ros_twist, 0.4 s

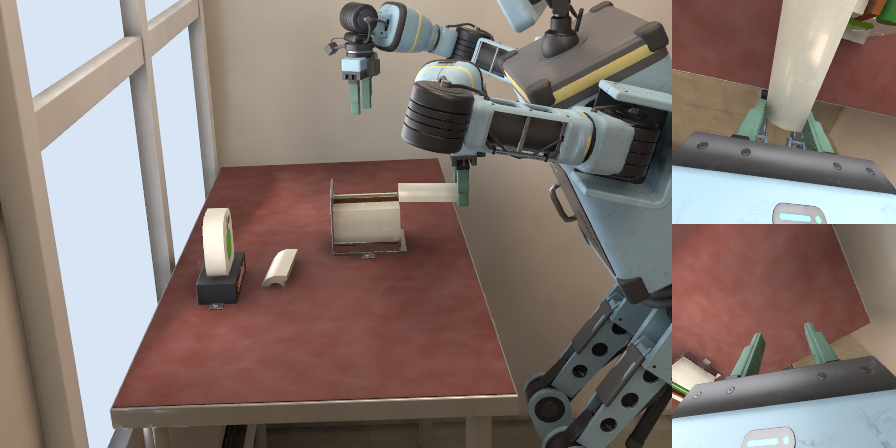R 478 -443 1065, 1 1 -100, -41 -91 -1, 56. L 300 45 996, -1 0 -100, -1 -100 0, 49. Base. Camera 504 1706 1556, 2 -94 -34, -100 -1 -5

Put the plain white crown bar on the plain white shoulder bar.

right_twist: {linear: {x: 0.000, y: 0.000, z: 0.000}, angular: {x: 0.00, y: 0.00, z: 0.00}}
right_gripper: {position: 0.056}
left_twist: {linear: {x: 0.196, y: -0.075, z: 0.033}, angular: {x: 0.00, y: 0.00, z: 0.00}}
left_gripper: {position: 0.039}
cmd_vel: {linear: {x: 0.000, y: 0.000}, angular: {z: 0.000}}
